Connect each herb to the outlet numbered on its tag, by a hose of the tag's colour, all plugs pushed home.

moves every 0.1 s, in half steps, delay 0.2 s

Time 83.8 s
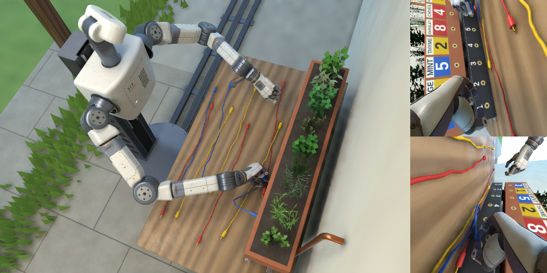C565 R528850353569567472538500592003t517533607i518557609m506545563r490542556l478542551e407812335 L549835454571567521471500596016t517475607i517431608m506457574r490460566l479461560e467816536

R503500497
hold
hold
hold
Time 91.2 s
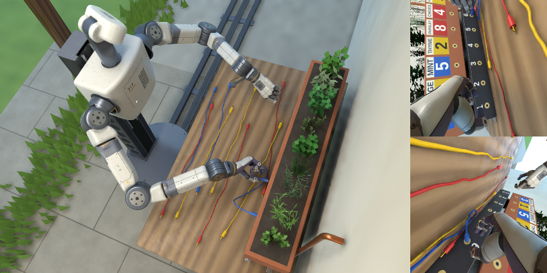C565 R522841355578545457534527590029t515525625i524568626m506569625r490540566l479539559e400811329 L549835454571567521471500596016t517475607i517431608m506457574r490460566l479461560e467816536

R497502500480496493500t500500501i500501500m501500500l500500501
R497504500480494493500t500497501i500502501m500502501r500500501l500500501
R497502500480494493500
R496502499480496493500
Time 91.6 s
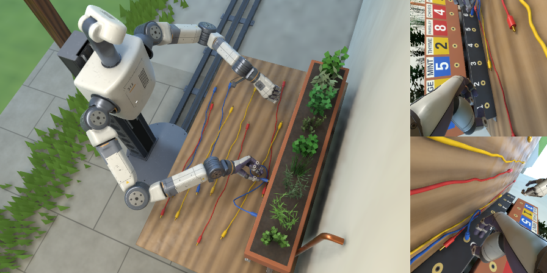C565 R521841355581535454533537587022t515529624i524565625m506566625r490540566l479539559e399812330 L549835454571567521471500596016t517475607i517431608m506457574r490460566l479461560e467816536

R497502500480496493500
R497504500480496493500
R497506500481496494500
R501512499487498496500
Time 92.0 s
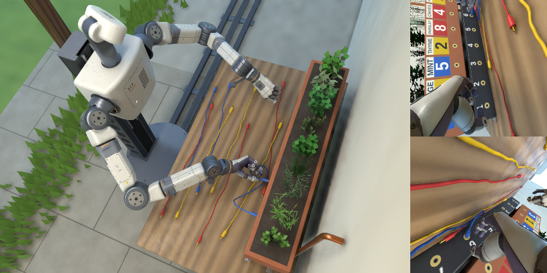C565 R521841355585522452532549581026t515527624i523567626m506567626r490540566l479539560e397814330 L549835454571567521471500596016t517475607i517431608m506457574r490460566l479461560e467816536

R504518498
R504522498499500499500
R504524498
R504524496
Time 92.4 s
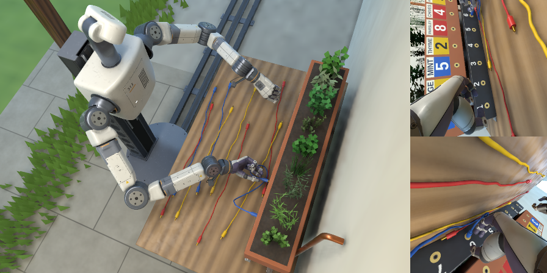C565 R521843355586516452533555577026t515527624i523567626m506567626r490540566l479539560e397816331 L549835454571567521471500596016t517475607i517431608m506457574r490460566l479461560e467816536

R504522496t500506500i500498500m500494500
R504514498
Rm500494500
Rt500505500m500494500
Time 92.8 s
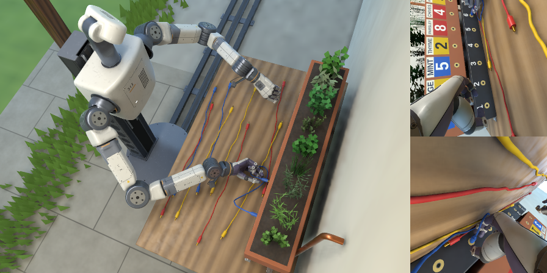C565 R522848354586516452533555577024t515528624i523566626m506566626r490540566l479539560e397818333 L549835454571567521471500596016t517475607i517431608m506457574r490460566l479461560e467816536

Rt500504500m500494500
Rt500504500m500499499
Rt500505500
Rt500505500
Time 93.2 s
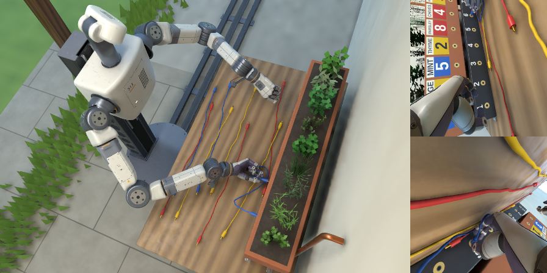C565 R522849354586516452533555577012t515535625i523565626m506559626r490540566l479539560e397818333 L549835454571567521471500596016t517475607i517431608m506457574r490460566l479461560e467816536

Rt500505500
R501498501t500505500
R503496503t499506500
R507496501
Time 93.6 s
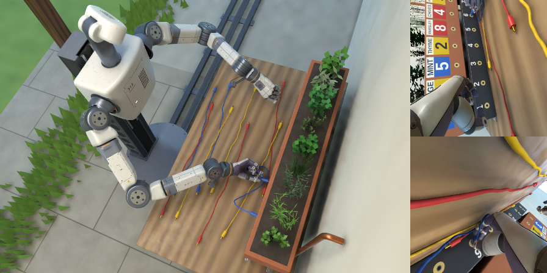C565 R522849354586516452533555577007t516541625i523565626m506560625r490540566l479539560e397818333 L549835454571567521471500596016t517475607i517431608m506457574r490460566l479461560e467816536

R510496498t500504498i500496499m500497499r500500499
R511498494t500507497i500492499m500494499r500501498l500500498
R514500494t500507497r500500497
R512502492r500500497l501500498
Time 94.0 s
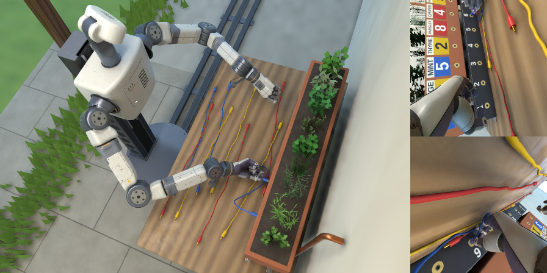C565 R523848354586516452533555577002t516545625i523564626m506560625r490540566l479539560e398817333 L549835454571567521471500596016t517475607i517431608m506457574r490460566l479461560e467816536

Ri499494498r500500498l501501498
hold
Rr500501499
hold
